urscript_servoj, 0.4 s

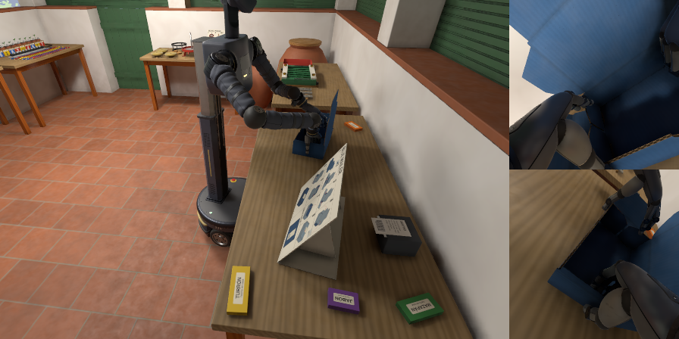R joints 61 36 -83 84 89 -57 -49, 509 -109 32, 0 -14 -99, 1 99 -14, 22, tips 15 29 124, 21 66 125, 4 67 125, -12 65 122, -28 65 109. L joints 23 30 -52 117 -1 -81 59, 495 113 74, 16 1 -99, -99 -3 -16, 96, tips 15 18 120, 21 -108 123, 4 -112 122, -12 -112 119, -28 -110 99. Torso joints 748. Base. Camera 665 -1380 780, -28 77 -57, 94 34 0
servoj([1.0608, 0.6221, -1.4474, 1.4657, 1.5569, -0.9928, -0.8480]) # right
rq_move(196) # right
set_thumb([0.015, 0.029, 0.124]) # right
set_index([0.021, 0.066, 0.125]) # right
set_middle([0.004, 0.067, 0.125]) # right
set_ring([-0.012, 0.065, 0.122]) # right
set_little([-0.028, 0.065, 0.109]) # right
servoj([0.4083, 0.5315, -0.9028, 2.0469, -0.0258, -1.4144, 1.0283]) # left
rq_move(0) # left
set_thumb([0.015, 0.018, 0.120]) # left
set_index([0.021, -0.108, 0.123]) # left
set_middle([0.004, -0.112, 0.122]) # left
set_ring([-0.012, -0.112, 0.119]) # left
set_little([-0.028, -0.110, 0.099]) # left
set_torso([0.748])
set_base([0.000, 0.000, 0.0000])

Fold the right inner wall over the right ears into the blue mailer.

servoj([1.0128, 0.6541, -1.3824, 1.4417, 1.6742, -0.9794, -1.0012]) # right
rq_move(253) # right
set_thumb([0.018, 0.058, 0.113]) # right
set_index([0.021, 0.050, 0.120]) # right
set_middle([0.004, 0.058, 0.123]) # right
set_ring([-0.012, 0.058, 0.120]) # right
set_little([-0.028, 0.063, 0.109]) # right
servoj([0.4114, 0.5285, -0.8988, 2.0276, 0.0093, -1.4172, 1.0199]) # left
rq_move(1) # left
set_thumb([0.014, 0.017, 0.120]) # left
set_index([0.022, -0.113, 0.121]) # left
set_middle([0.004, -0.105, 0.124]) # left
